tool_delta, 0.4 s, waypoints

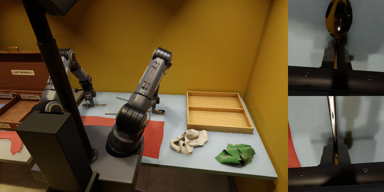R 12 838 1039, 0 100 0, 18 0 98, 6. L -461 839 1160, 0 100 0, -3 0 100, 5. Base. Camera 1634, -4 56 83, 100 7 0

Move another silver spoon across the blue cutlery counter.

R502494464500500500497 L499494463500500500498 B500500500
